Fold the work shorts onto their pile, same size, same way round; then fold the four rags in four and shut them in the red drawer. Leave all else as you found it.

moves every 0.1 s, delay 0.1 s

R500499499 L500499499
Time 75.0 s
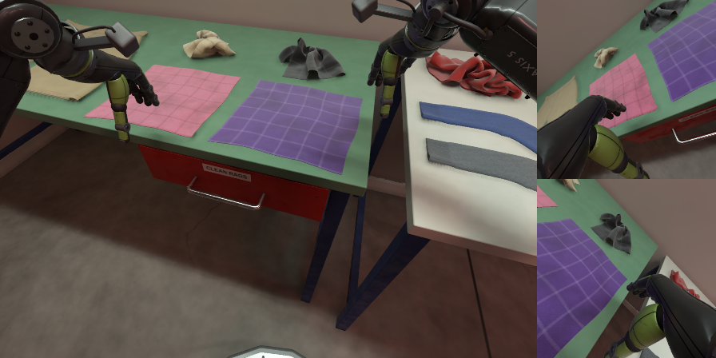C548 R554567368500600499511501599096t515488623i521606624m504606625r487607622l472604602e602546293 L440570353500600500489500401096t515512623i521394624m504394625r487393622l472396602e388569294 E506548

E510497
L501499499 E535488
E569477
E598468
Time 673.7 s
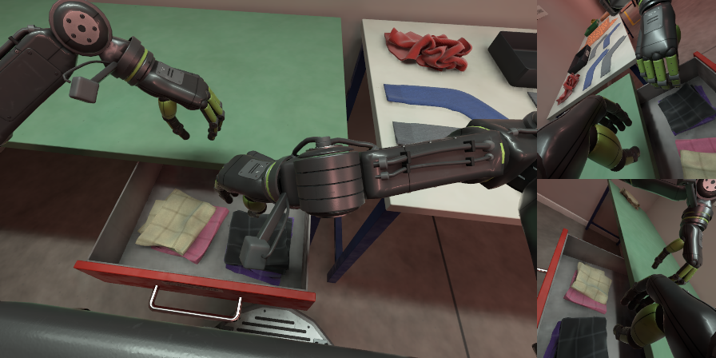C556 R491602307493599511423487563032t515523625i521570625m504570625r487571622l472573609e588563302 L465590340505600500400505493034t515478625i521429626m504429626r488428622l472426609e387568294 E507556

R517501507502515503500e509505495 L489491510501494498500
R517502507503515502500 L489491509500493499500e494493496
R517503508503515502500 L489491509500493499500
R517504508502515502500 L489491509501493499500
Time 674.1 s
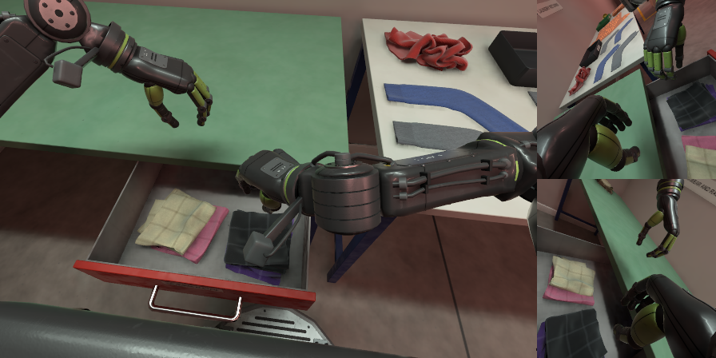C556 R498602311492598517440481578032t515523625i521570625m504570625r487571622l472573609e592565300 L460586345507600501402507483034t515478625i521429626m504429626r488428622l472426609e385565292 E507556

R517504508502515502500 L489491509501494498500
R517504508503515502500 L488492509501494498500
R517505508503515502500 L488492509501493499500
R517506509503515502500 L488492508501493499500
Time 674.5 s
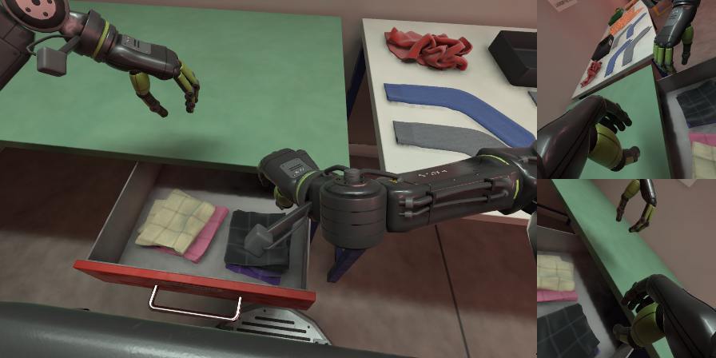C556 R504604314493597522457477587032t515523625i521570625m504570625r487571622l472573609e593569298 L455583349509600503404510475034t515478625i521429626m504429626r488428622l472426609e383564290 E507556

R517507510503515502500e501508496 L488492508501493498500
R516507510503515502500e500505498 L488493508500493498500
R516507510503515502500e499508497 L488493508500493499500
R516506510503515502500 L488493508501494499500
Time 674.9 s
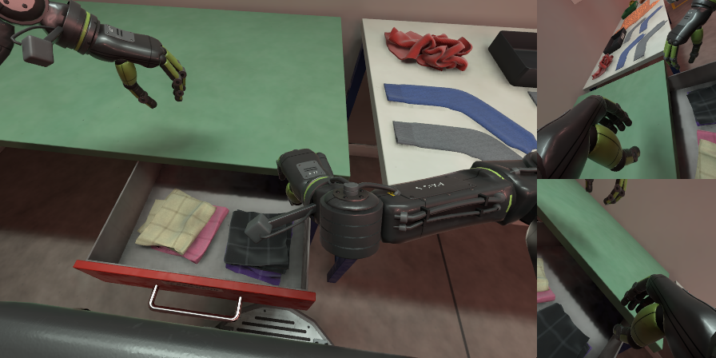C556 R511607319495596528479472594032t515523625i521570625m504570625r487571622l472573609e594573296 L449581353512599504407512464034t515478625i521429626m504429626r488428622l472426609e381563288 E507556

R513505508502512501500 L490494506501495499500
R509504505501508501500 L493496504500496499500
R505502502501504501500
hold
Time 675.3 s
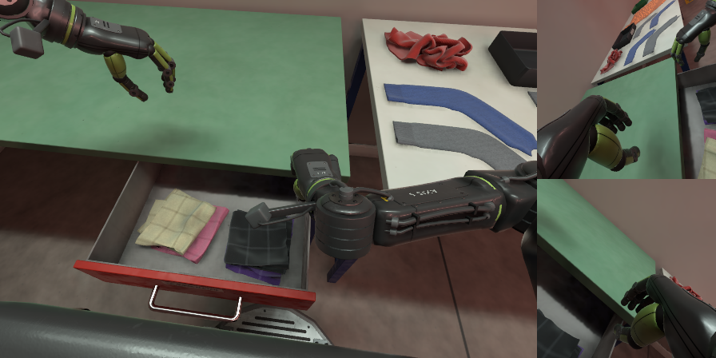C556 R516610323498595531494469595032t515523625i521570625m504570625r487571622l472573609e594576295 L445579356513599506410514458034t515478625i521429626m504429626r488428622l472426609e380562287 E507556

hold
hold
R500499499 L501498499
B495504500
B486510500
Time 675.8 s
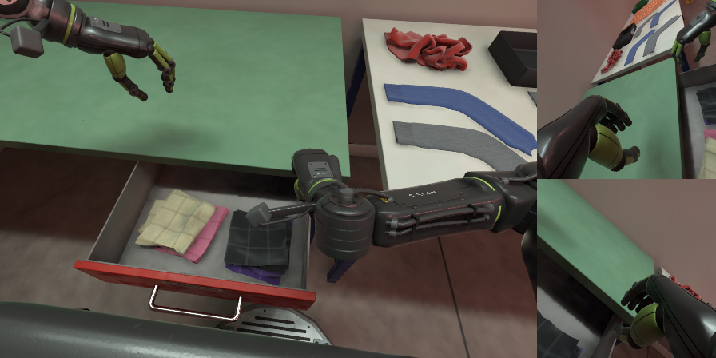C556 R516610323498595531495469595032t515523625i521570625m504570625r487571622l472573609e594577295 L445579356513599506410514458034t515478625i521429626m504429626r488428622l472426609e380562287 E507556

B477516500
B468522500
B460528500
B454533500
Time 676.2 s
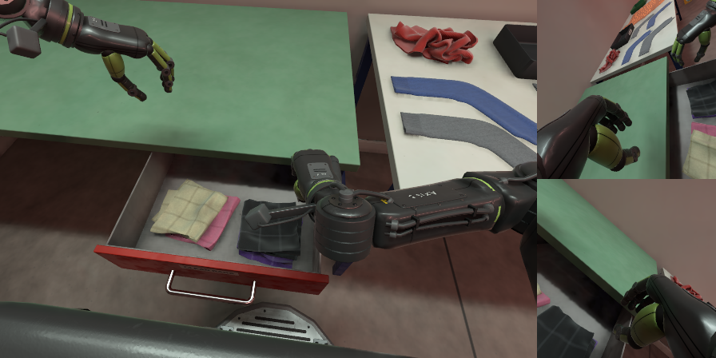C556 R516610322498595531495469595032t515523625i521570625m504570625r487571622l472573609e593577294 L445579355512599506410514458034t515478625i521429626m504429626r488428622l472426609e379562286 E507556

B451536501
B448537501
B447537500
B449537500
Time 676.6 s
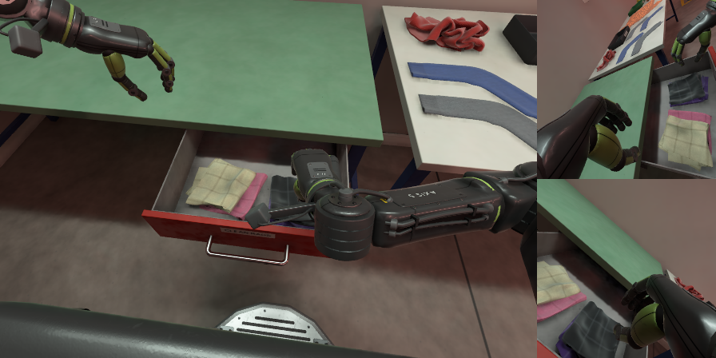C556 R516610323498595531495469595032t515523625i521570625m504570625r487571622l472573609e597577297 L445579356513599505410514458034t515478625i521429626m504429626r488428622l472426609e383562289 E507556

B452535500
B456531500
B462527500
B470521500
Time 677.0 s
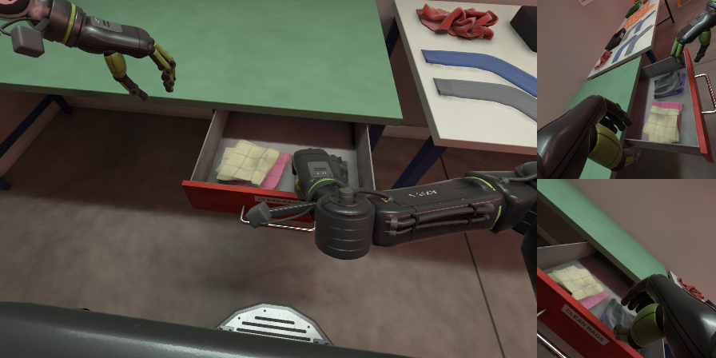C556 R516610323498595531495469595032t515523625i521570625m504570625r487571622l472573609e597577297 L446579356513599506410514458034t515478625i521429626m504429626r488428622l472426609e383562290 E507556

B479515500
B488508500
hold
hold
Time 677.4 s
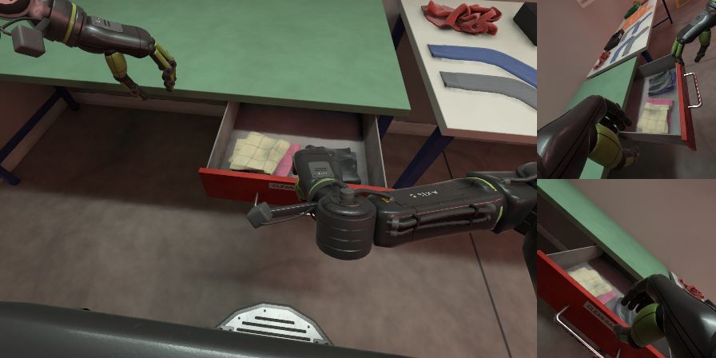C556 R517610323498595532495468595032t515523625i521570625m504570625r487571622l472573609e596577296 L446579356513599506410514458034t515478625i521429626m504429626r488428622l472426609e382562288 E507556

hold
hold
hold
hold
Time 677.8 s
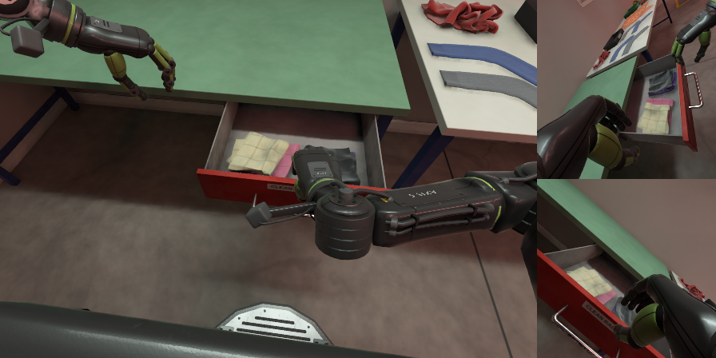C556 R516610323498595531495469595032t515523625i521570625m504570625r487571622l472573609e594577295 L445579356513599506410514458034t515478625i521429626m504429626r488428622l472426609e380562287 E507556

hold
hold
R500504499500502500500
R498510497500503500500
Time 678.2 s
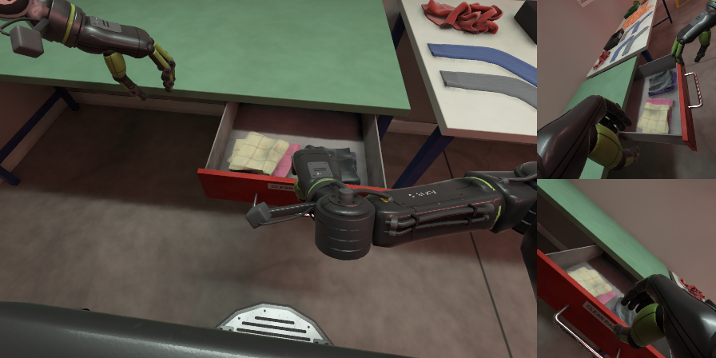C556 R516611323498595531496469595032t515523625i521570625m504570625r487571622l472573609e593577295 L445579356513599506410514458034t515478625i521429626m504429626r488428622l472426609e380562287 E507556

R496516496500505500500
R496521497500507500500
R496523498500508500500
R497523499500507500500e486514499
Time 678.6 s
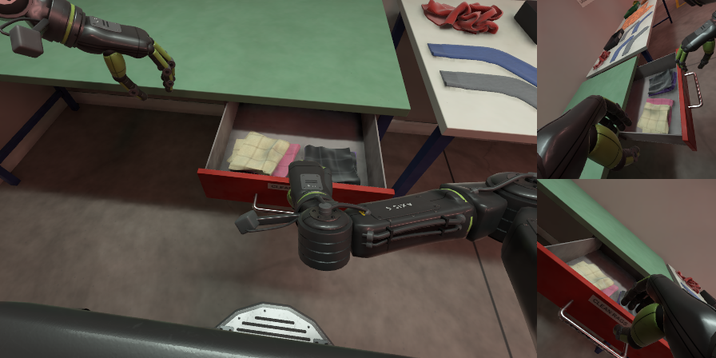C556 R514619322501595531505469595032t515523625i521570625m504570625r487571622l472573609e588585294 L445579356513599506410514458034t515478625i521429626m504429626r488428622l472426609e380562287 E507556

R497523499499505500500e490512498
R498523500500503500500e494511497
R499523500500502500500e496510496
R499523500e496510495
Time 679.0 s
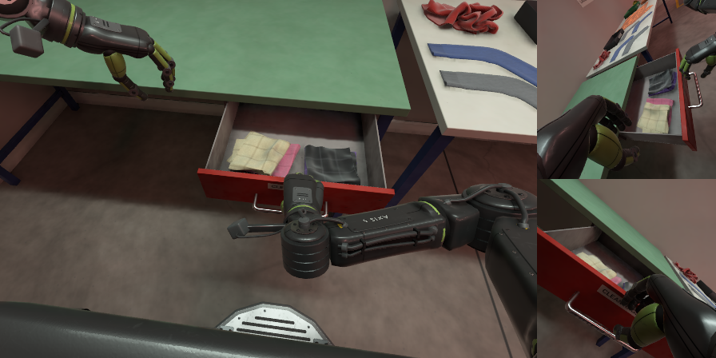C556 R513630322504595531510469595032t515523625i521570625m504570625r487571622l472573609e585589293 L445579356513599506410514458034t515478625i521429626m504429626r488428622l472426609e381562287 E507556

R499523500500501501500e497510494
R500523500e497510494
R500523500500501500500e497509495
R501522500e497508495
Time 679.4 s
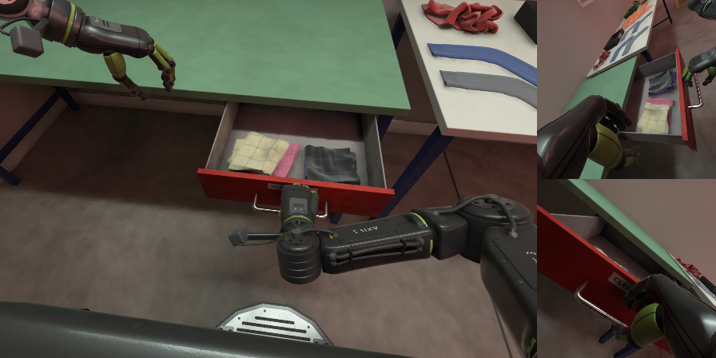C556 R513641323504595530512469594032t515523625i521570625m504570625r487571622l472573609e584594291 L445579356513599506410514458034t515478625i521429626m504429626r488428622l472426609e381562287 E507556

R501518500e498506496
R501513500
R500506500
hold
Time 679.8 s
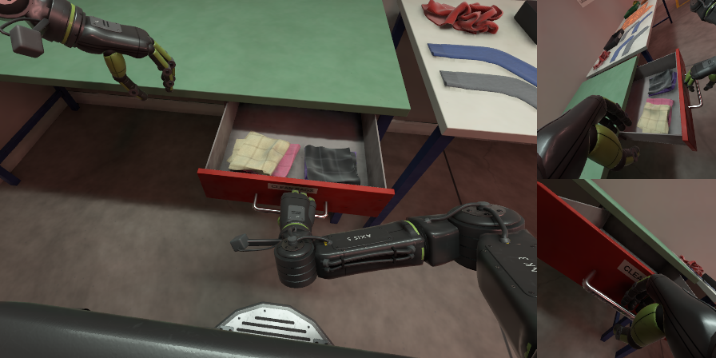C556 R513647323504595530512469594032t515523625i521570625m504570625r487571622l472573609e583596289 L445579356513599506410514458034t515478625i521429626m504429626r488428622l472426609e381562287 E507556

R501499500
Rm500501501
Rt500506500i500496500m500496501r500495500l500495500
hold
Rt500506500i500496500m500494500r500494500l500495500
Rt500505499i500495500m500494499r500494500l500495500
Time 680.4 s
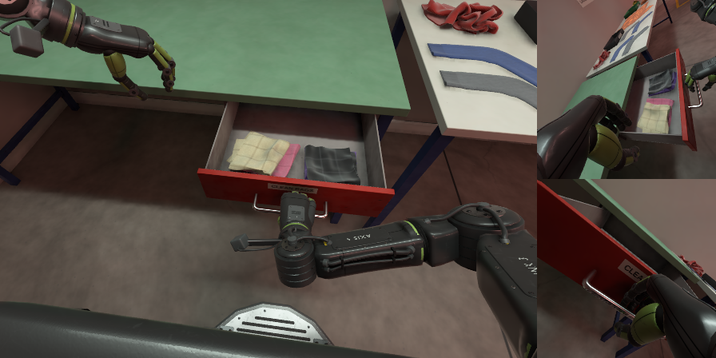C556 R513647323504595530512469594022t515529625i521566625m504566626r487566622l472569609e583596289 L445579356513599506410514458034t515478625i521429626m504429626r488428622l472426609e381562287 E507556

Rt500505500m500494500r500494500l500495500
Ri500495500m500494500r500494500l500495500
Rt500503500i500495500m500495500r500494500l500495500
Rt500505500i500495500m500494500r500500499l500495500
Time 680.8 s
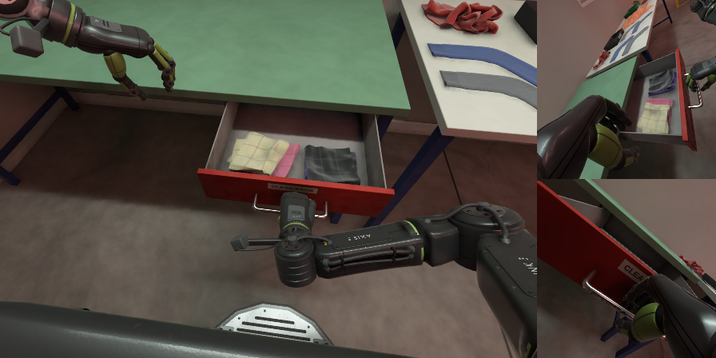C556 R513647323504595530512469594012t515533625i521562625m504560626r487561622l472563609e583596289 L445579356513599506410514458034t515478625i521429626m504429626r488428622l472426609e381562287 E507556

Rt500505500i500495500m500499500l500495500
Rt500505500i500495500m500500499l500495500
Rt500505500i500500499l501500500
Rt500505500
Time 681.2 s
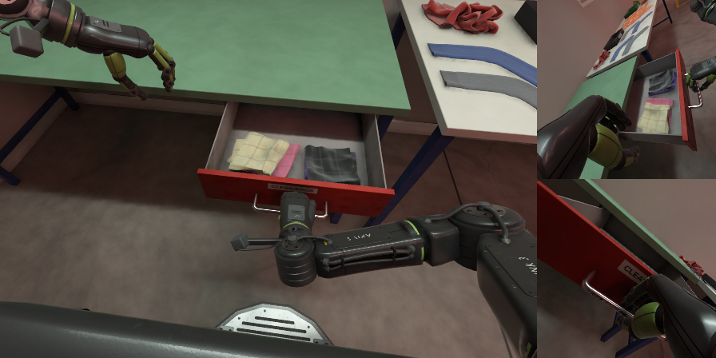C556 R513647323504595531512469594005t515539625i521558626m504558626r487562621l472559610e583596289 L445579356513599506410514458034t515478625i521429626m504429626r488428622l472426609e380562287 E507556

Rt500505498i500495498m500497499l501498500
Rt501514494i499488497m500494498r501499500l500498499
Rt503523488i499482494m500491496r501497499l500497499
Rt503524488l500497499
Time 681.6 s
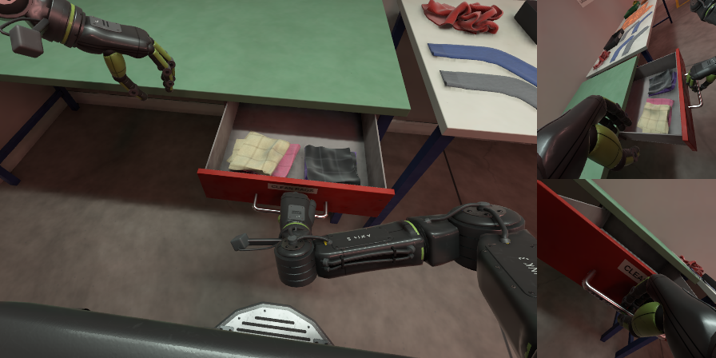C556 R513647323504595530512469594000t515542624i521557625m504557625r488562621l472560609e583596289 L445579356513599506410514458034t515478625i521429626m504429626r488428622l472426609e380562287 E507556

Ri499484494r500497499
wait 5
R500497502
R501497506
R502497512
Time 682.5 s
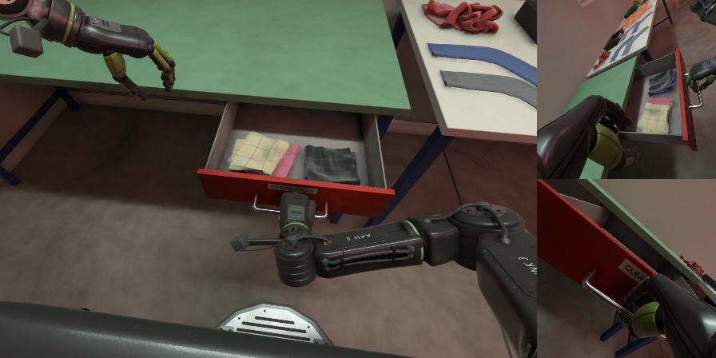C556 R513647323504595530511470595000t515542623i522555625m504555624r488560621l472559609e583596289 L445579356513599506410514458034t515478625i521429626m504429626r488428622l472426609e380562287 E507556

R503497518i498487494m501496498
R503497521
R503497520
R503497520e501492505
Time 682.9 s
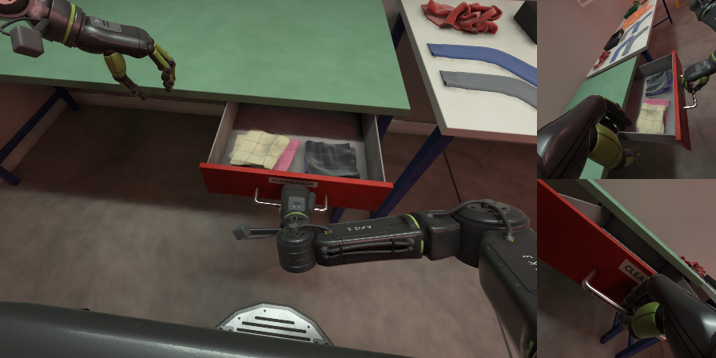C556 R513647329504595530511470595000t515542623i520554625m504554624r488559620l472558609e584594290 L445579356513599506410514458034t515478625i521429626m504429626r488428622l472426609e381562287 E507556

R503497520m500497499r500499500e501492506
R503497520e500493505
R503497519
R503497519
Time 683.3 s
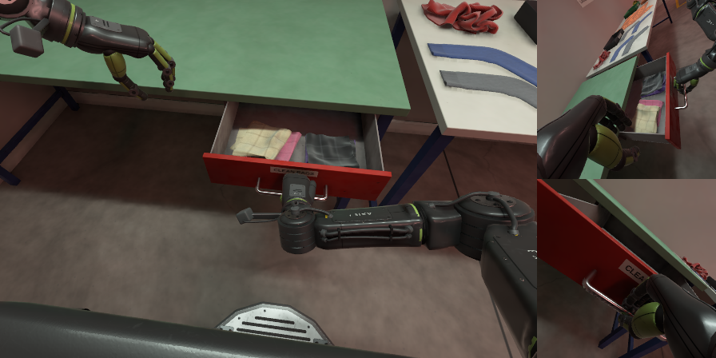C556 R515647338504595530511470595000t515542623i520554625m504554624r488559621l472558609e584591293 L445579356513599506410514458034t515478625i521429626m504429626r488428622l472426609e381562287 E507556

R503497520
R503497520r500498499
R503497519
R503497519
